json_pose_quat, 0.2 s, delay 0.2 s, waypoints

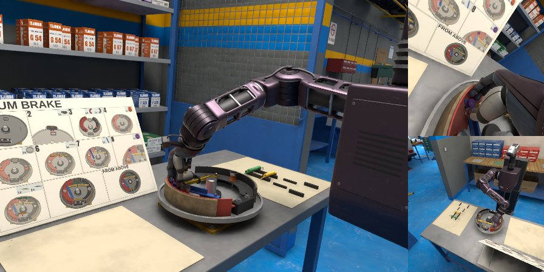R 513 105 77, 0 0 -100, 97 -24 0, 21, tips 12 22 105, 20 56 106, 5 56 105, -9 34 52, -18 33 48. Base. Camera -137 550 378, 76 -61 -22, -61 -79 8
{"arm": {"position": [0.513, 0.105, 0.077], "rotation": [0.000, 0.786, 0.618, -0.001], "gripper": 0.021, "thumb": [0.012, 0.022, 0.105], "index": [0.020, 0.056, 0.106], "middle": [0.005, 0.056, 0.105], "ring": [-0.009, 0.034, 0.052], "little": [-0.018, 0.033, 0.048]}, "base": [0.000, 0.000, 0.000]}

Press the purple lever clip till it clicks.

{"arm": {"position": [0.511, 0.104, 0.088], "rotation": [0.000, 0.789, 0.614, 0.000], "gripper": 0.007, "thumb": [0.012, 0.030, 0.105], "index": [0.020, 0.049, 0.106], "middle": [0.005, 0.050, 0.106], "ring": [-0.009, 0.034, 0.055], "little": [-0.018, 0.033, 0.050]}, "base": [0.000, 0.001, -0.001]}
